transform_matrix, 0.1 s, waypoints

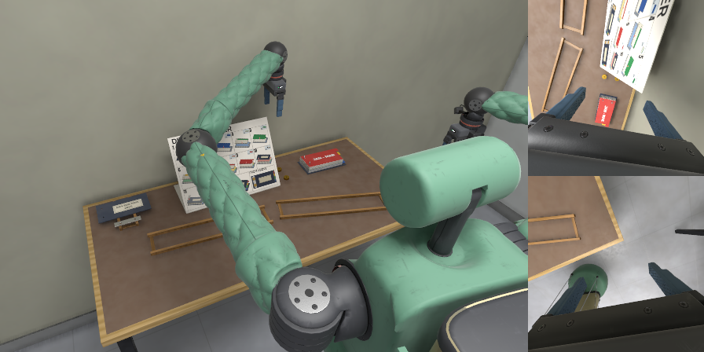R 550 -527 288, 0 0 -100, 0 -100 0, 110. L 949 33 344, 0 0 -100, 99 14 0, 102. Base. Camera -267 434 996, 75 -23 -61, -28 -96 2
right matrix: 1.000 0.000 -0.002 0.550 0.000 -1.000 0.002 -0.527 -0.002 -0.002 -1.000 0.288; gripper: 0.110
left matrix: -0.138 0.990 0.001 0.949 0.990 0.138 0.001 0.033 0.000 0.002 -1.000 0.344; gripper: 0.102
base: 0.000 0.000 0.000

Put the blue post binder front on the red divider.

right matrix: 1.000 0.000 -0.001 0.550 0.000 -1.000 0.001 -0.527 -0.001 -0.001 -1.000 0.288
left matrix: -0.124 0.992 0.000 0.943 0.992 0.124 0.000 0.090 0.000 0.001 -1.000 0.368
base: 0.000 -0.001 0.000
